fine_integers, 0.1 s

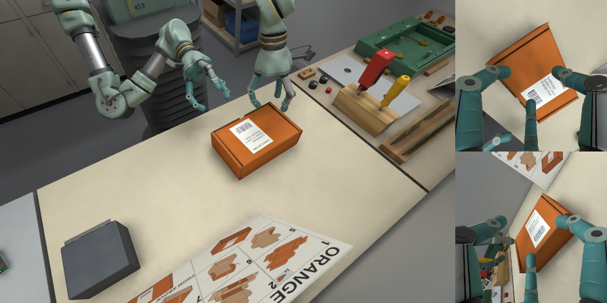R 513 -3 153, 96 1 -29, -29 0 -96, 79, tips 0 -48 147, 41 24 147, -41 24 147. L 614 127 149, 26 0 -97, 97 2 26, 68, tips 0 42 146, 36 -21 147, -36 -21 147. Base. Camera 922 -230 578, -46 30 -84, 55 84 1
51304,-301,15256,-14272,14180,-10475,7933,0,-4783,14660,4147,2381,14662,-4100,2368,14655,61405,12718,14851,20555,21074,2752,6784,0,4239,14630,3611,-2092,14665,-3593,-2104,14669,0,0,0

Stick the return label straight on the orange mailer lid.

51285,-327,15265,-14273,14196,-10464,8012,0,-4785,14656,4207,2427,14641,-4045,2329,14656,61444,16758,16699,20567,21096,2752,7706,0,4839,14630,4111,-2392,14665,-4193,-2404,14669,-13,-8,-1
